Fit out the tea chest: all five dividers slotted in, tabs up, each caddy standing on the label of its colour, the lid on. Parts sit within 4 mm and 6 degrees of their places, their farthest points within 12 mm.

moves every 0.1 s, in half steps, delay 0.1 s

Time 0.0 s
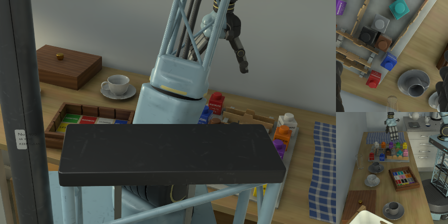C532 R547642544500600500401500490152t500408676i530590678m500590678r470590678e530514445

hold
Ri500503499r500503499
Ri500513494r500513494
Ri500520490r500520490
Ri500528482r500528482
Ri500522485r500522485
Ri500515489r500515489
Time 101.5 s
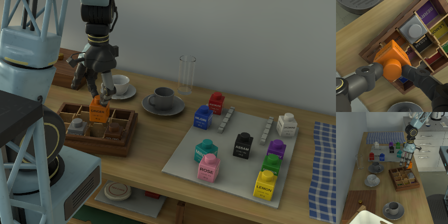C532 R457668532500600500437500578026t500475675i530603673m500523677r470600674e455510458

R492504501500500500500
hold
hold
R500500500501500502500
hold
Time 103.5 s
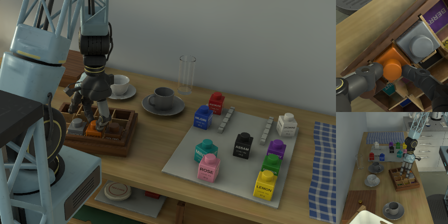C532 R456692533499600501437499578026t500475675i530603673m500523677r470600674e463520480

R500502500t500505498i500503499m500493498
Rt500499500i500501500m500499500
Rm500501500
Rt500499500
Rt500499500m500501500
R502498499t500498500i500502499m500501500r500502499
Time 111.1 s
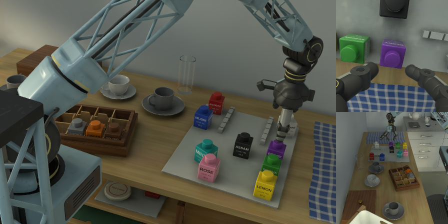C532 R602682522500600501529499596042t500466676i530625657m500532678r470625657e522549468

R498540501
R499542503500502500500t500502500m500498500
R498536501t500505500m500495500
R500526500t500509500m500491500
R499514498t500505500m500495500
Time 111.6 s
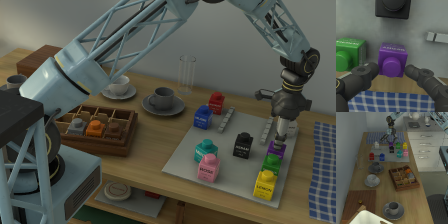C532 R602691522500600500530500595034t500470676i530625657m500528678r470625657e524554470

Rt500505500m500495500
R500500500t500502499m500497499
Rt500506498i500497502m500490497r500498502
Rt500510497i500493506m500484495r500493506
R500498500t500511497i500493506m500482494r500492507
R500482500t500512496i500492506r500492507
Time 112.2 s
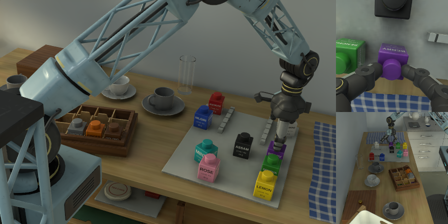C532 R602692522500600500530500595026t500474676i530620661m500523678r470620662e525554470

R498460501i500492506m500483494r500492506
R489428500i500492506r500492506
R473406502i500492505r500493505
R442402505i500492505r500494504
R410418507i500492505r500497502
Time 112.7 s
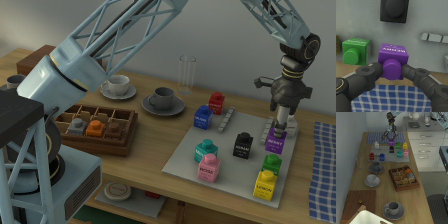C532 R597675522500600501530499595026t500474675i530607670m500523678r470609670e516543467

R385444508i500492505r500498501
R375464510500498500500i500493504r500497501
R369482510499494503500
R369492510499492503500r500496502
R369498510499492503500r500493503
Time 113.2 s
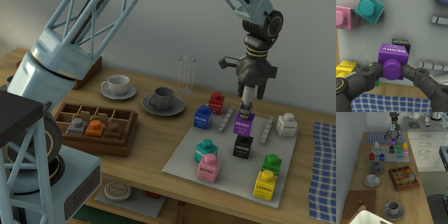C532 R566666525501600501527499596026t500474675i530599675m500523678r470604672e496527464

R367498511501492502500
R369498510501492502500i500498500r500494503
R369498510501492502500r500495502
R369498510498490501500
R369498510498490501500i500498501
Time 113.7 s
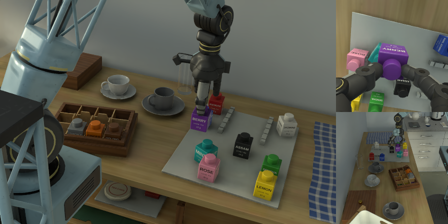C532 R532666527501600501520499598026t500474675i530597675m500523678r470595676e478517462

R369498510499492503500
R371500509501492502500
R369500510501492502500
R369498510501490502500
R369498510499490503500
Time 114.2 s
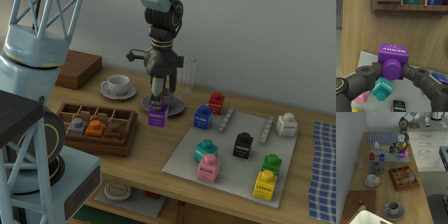C532 R498666530501600501512499599026t500474675i530595676m500523678r470594676e463512459

R371500511499492503500
R369500512498492501500
R369498510500492500500
R369498510501492502500
R371498509501492502500
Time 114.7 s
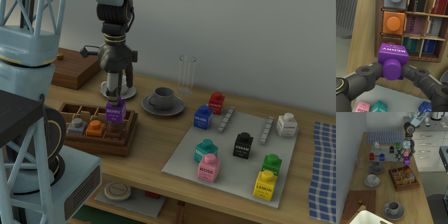C532 R465666532501600501505499600026t500474675i530595676m500523678r470594676e450509457

R371502511
R369502512
R375504510
R388508509e486504520
R417512506e494506524
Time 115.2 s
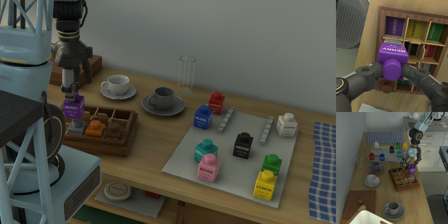C532 R433667535501600501503499600026t500474675i530595676m500523678r470594676e443509460

R448514505
R475510503
hold
hold
hold
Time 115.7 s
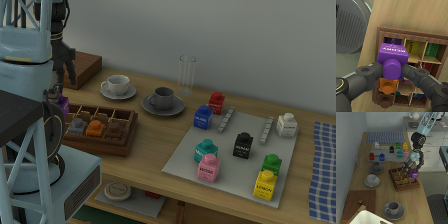C532 R426669535500600501503499600026t500474675i530595676m500523678r470594676e442510464

hold
R499510503501496502500
R500520504
R500534504500496500500
R500542500
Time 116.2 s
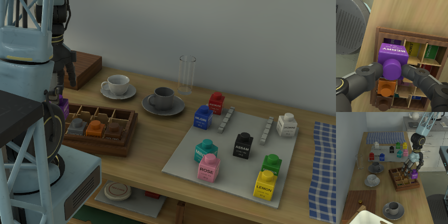C532 R426673536500600501501499600026t500474675i530595676m500523678r470594676e444511468

R499550498
R500554500
R500556500
R500556500
R500548500
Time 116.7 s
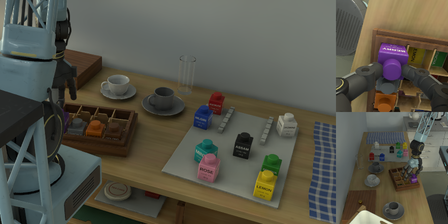C532 R426687536500600501500499600026t500474675i530595676m500523678r470594676e444517481

R500536500
R500518500
hold
hold
hold
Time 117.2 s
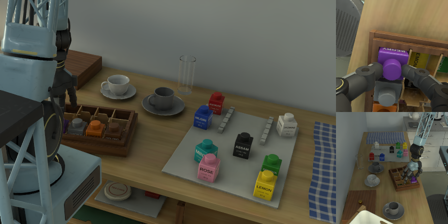C532 R426691536500600501500499600026t500474675i530595676m500523678r470594676e444519486

R500502500t500506498m500491497
Rt500501500m500499500
Rt500499500m500501500
Rt500499500
Rt500499500m500501500
R502498499t500499500i500502499m500502500r500502499
R502482499t500496500m500505500
R507464497t500498500m500503500
R538448494t500495500i500508496m500504500r500508496
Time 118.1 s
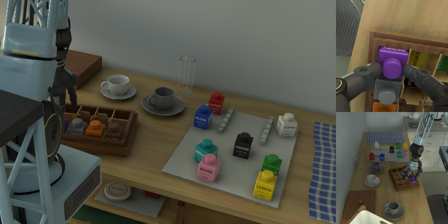C532 R426688536500600501500499600035t500470676i530596676m500528678r470595675e444518482

R574444486500502500500t500496500i500516491m500504500r500515492
R607456482498506501500i500517490r500517490
R623472480498510501500i500516489r500519488
R630488480500518500500t500499500i500514490r500515489
R631494479500524500500i500511492
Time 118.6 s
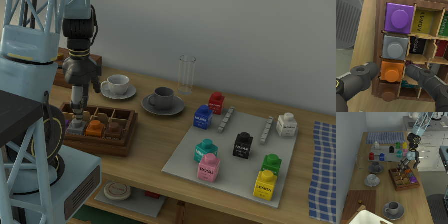C532 R452679532499600501507499600042t500466676i530618663m500532678r470619662e453513468

R633498477499528498500r500505495
R633500479499528498500i500502498r500503497
R631500479499526498500
R631500479499526498500i500502498
R631500479499528498500i500504497r500501500
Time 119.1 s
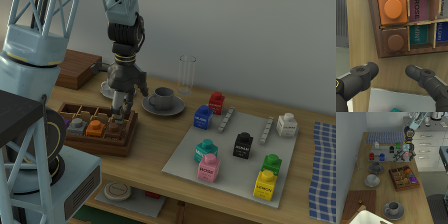C532 R485678526499600501530499595042t500466676i530622660m500532678r470624657e464514464

R631502479499528498500
R631500479499526498500i500502498
R631500479499526498500e556518496
R631500479499520498500
R631502479499514498500
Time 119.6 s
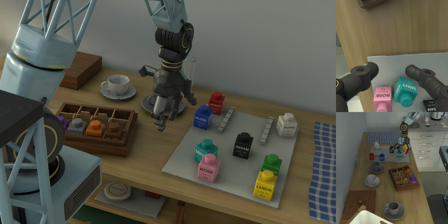C532 R519679521499600500551500586042t500466676i530625657m500532678r470625657e479518463

R625506480501508497500
R613510482
R585514487
R555514492
R525510497
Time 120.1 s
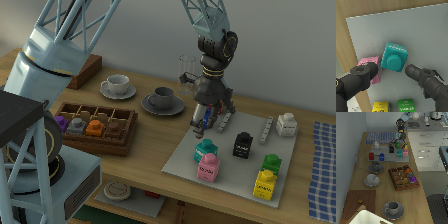C532 R544681517500600501554500584043t500466676i530625657m500532678r470625657e492524463

hold
hold
hold
hold
R498512501
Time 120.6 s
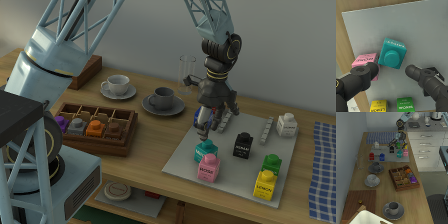C532 R545682517500600501554499584043t500466676i530625657m500532678r470625657e492524463

R498526501
R498540501
R500542500t500502500m500499500
R499538498t500505500m500495500
R500528500t500508500m500492500
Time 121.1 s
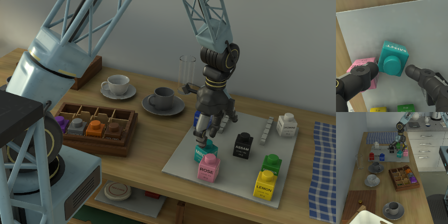C532 R545690517500600501554499584040t500468676i530625657m500531678r470625657e497528467

R500516500500500500500t500505500m500490500
Rt500505500m500495500
Rt500505500m500501500
Rt500504499i500498501m500495498r500499501
Rt500507498i500493506m500487496r500495504
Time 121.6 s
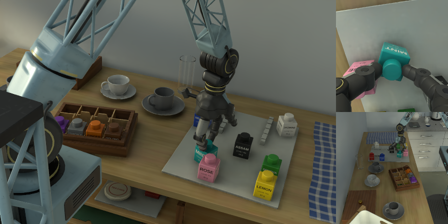C532 R545692517500600501554499584028t500474676i530624657m500526678r470625657e498529468

R500496500t500510496i500493506m500481493r500491507
R500480500i500492506m500482494r500492507
R500458500t500511496i500492506m500482494r500492506
R500426500i500492506r500492506
R496400501i500492505r500492505
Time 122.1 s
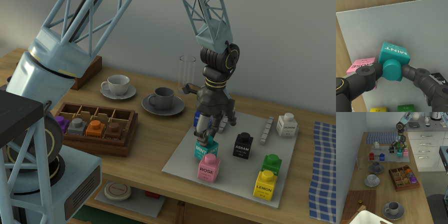C532 R545685517500600501554499584026t500475675i530613666m500524677r470613667e493525465

R470394511i500492505r500492505
R437408526500504500500i500492505r500492505
R406442539498520501500i500492505r500492505
R387472546498538501500i500492504r500493504
R379492549499554503500
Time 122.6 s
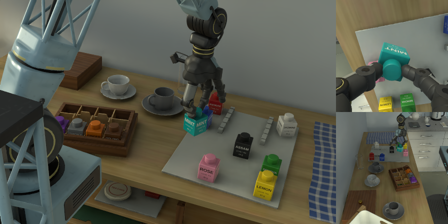C532 R528666524501600501565499576026t500475675i530601674m500524677r470601674e474515460

R381498548501560502500
R383500547500562500500i500496502
R382500545500562500500e452492514
R381500548500560500500
R379500549501556502500
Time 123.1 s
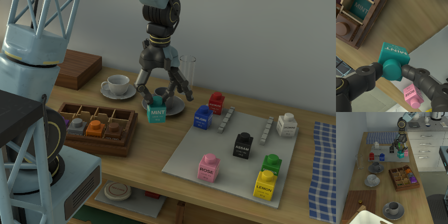C532 R498666536501600500595499533026t500475675i530595676m500524677r470599675e460513464

R383502547501538502500
R389506545501518502500
R414512533
R442514522
R472512511
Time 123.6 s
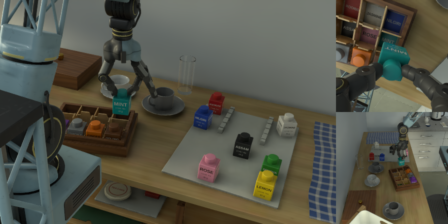C532 R473668545501600500599499515026t500475675i530594677m500524677r470599675e452513470

hold
hold
hold
hold
R501508502500502500500
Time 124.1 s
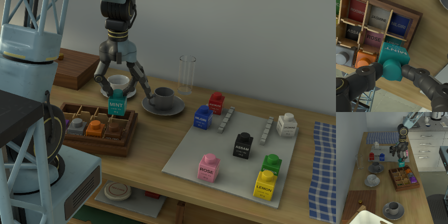C532 R472669546500600500599500516026t500475675i530594677m500524677r470599675e452513470

R501520504499504498500
R501534504
R501542502
R500550500
R500556500
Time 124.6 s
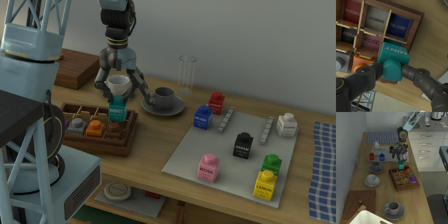C532 R472677546501600500599499514026t500475675i530594677m500524677r470599675e454517478

R500558500
R500556500
R500548500
R500538500
R500520500
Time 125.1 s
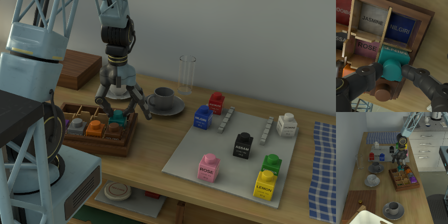C532 R472691547501600500599499514026t500475675i530594677m500524677r470599675e458523488

hold
hold
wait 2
R500500500t500505498m500491497
Rt500499500m500499500
R500502500m500501500
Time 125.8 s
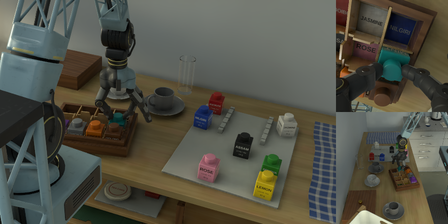C532 R472692547501600500599499514028t500473676i530594677m500524678r470599675e458523489

hold
R500500500t500499500m500501500
R500496500m500501500
R502482499t500496500m500504500
R507464497t500498500m500502500
R535450486t500495500i500506497m500504500r500505497
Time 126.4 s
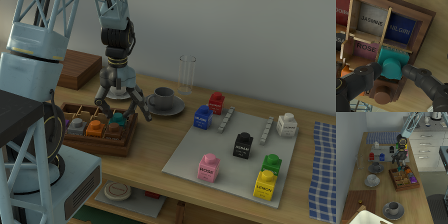C532 R473688547501600500599499514034t500470676i530594677m500528678r470599675e457521486

R567448474t500496500i500517491m500504500r500515491
R598458465i500519489r500519487e538484449
R613474459t500498500i500518489
R620488456498498501500i500514489r500512491
R620494456t500499500i500511491r500508493
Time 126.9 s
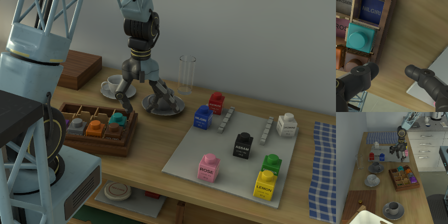C532 R496679538501600500599499514042t500466676i530618663m500531678r470619662e466518475

R620498456500496500500r500506495
R621500453500496500500i500505496
R622500455500496500500i500505496
R622500455i500505496
R620500456499496498500
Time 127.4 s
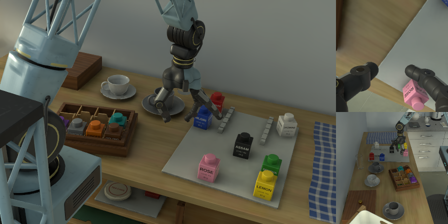C532 R527679527500600500598500518042t500466676i530623659m500531678r470625657e480521470

R622500455i500502498e560520479
R622500455501496497500
R621502453500496500500
R620500456i500503497
R621500458500498500500
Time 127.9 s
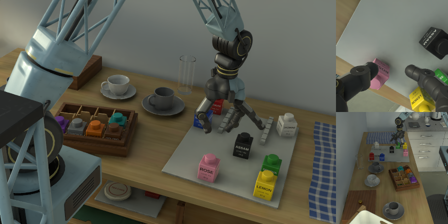C532 R558679515500600500598500521042t500466676i530622659m500532678r470625657e496527464

R620502456
R619504454501498497500
R615506458
R603508462
R577512472
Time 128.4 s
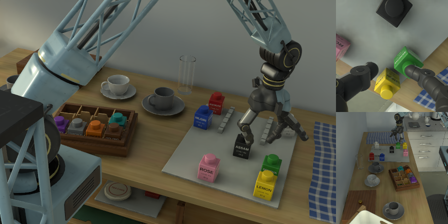C532 R587680504500600500597500522042t500466676i530623659m500532678r470625657e511536460

R549514483
R521510494
hold
hold
hold
